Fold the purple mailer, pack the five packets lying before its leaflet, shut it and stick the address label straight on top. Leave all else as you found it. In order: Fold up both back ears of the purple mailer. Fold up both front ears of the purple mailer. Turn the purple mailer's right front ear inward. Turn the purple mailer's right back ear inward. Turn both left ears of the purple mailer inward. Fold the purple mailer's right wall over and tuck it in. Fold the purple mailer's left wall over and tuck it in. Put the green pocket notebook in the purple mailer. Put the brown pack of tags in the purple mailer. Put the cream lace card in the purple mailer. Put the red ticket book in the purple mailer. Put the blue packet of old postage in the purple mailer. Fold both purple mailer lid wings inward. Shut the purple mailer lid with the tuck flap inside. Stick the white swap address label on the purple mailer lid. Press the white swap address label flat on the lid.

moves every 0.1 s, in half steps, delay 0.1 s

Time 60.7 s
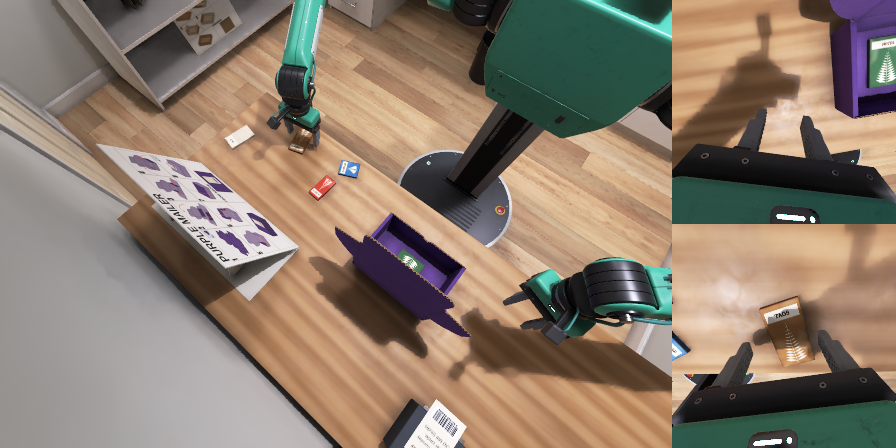C569 R477698394500600500414500551085e499617482 L598668259482598490451500587045e700610257

R501510502
R501502502
hold
R503498500500500500460
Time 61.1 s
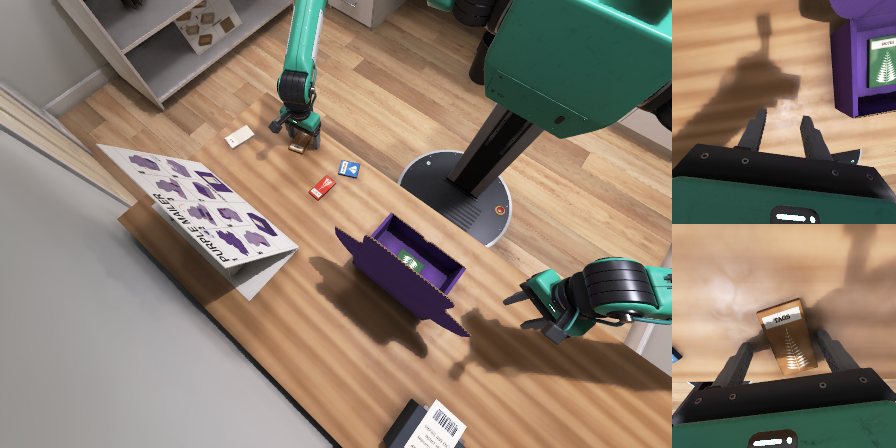C569 R477702394500600500414500551085e499618481 L598668259482598490451500587045e700611257

R503498500500500500460
R503498500500500500460
R501498502500500500480
hold
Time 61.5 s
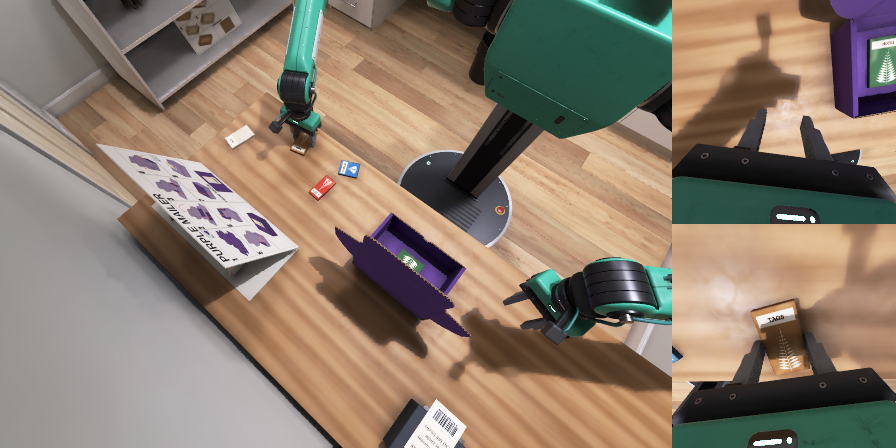C569 R477702394500600500414500551051e499618481 L598668259482598490451500587045e700611257

hold
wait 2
R503486500
R504470499
R508440491
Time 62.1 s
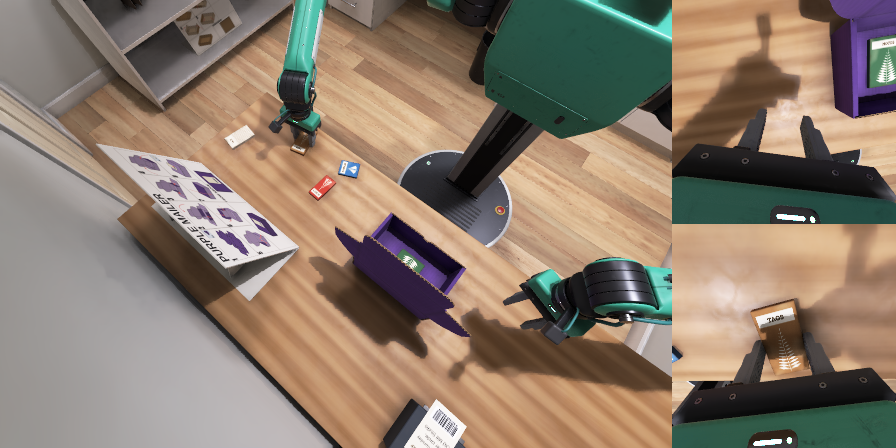C569 R477701394500600500414500551050e499618482 L598668259482598490451500587045e700611257

R516418479
R534428453500502500500
R551454428500504500500
R559472415500504500500
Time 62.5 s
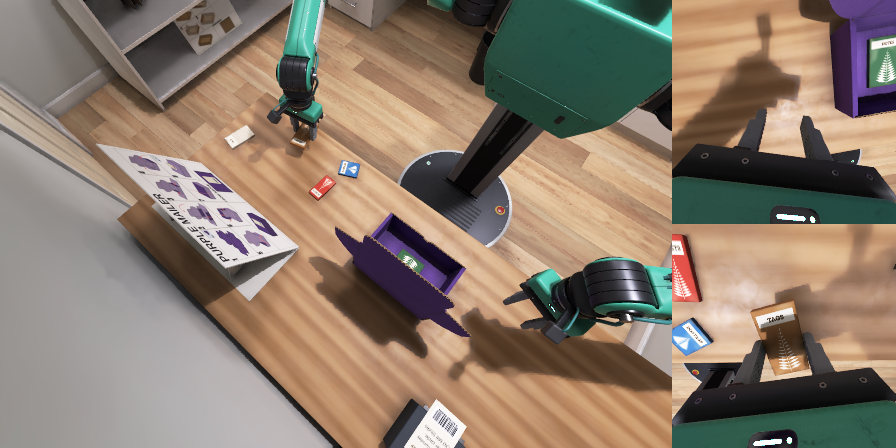C569 R481687389500600500414500551050e498616480 L598667259482598490451500587045e700611257

R561478414500504500500e470486415
R562480416500504500500e472484408
R561480414500504500500e476486410
R561482414500504500500e479492405
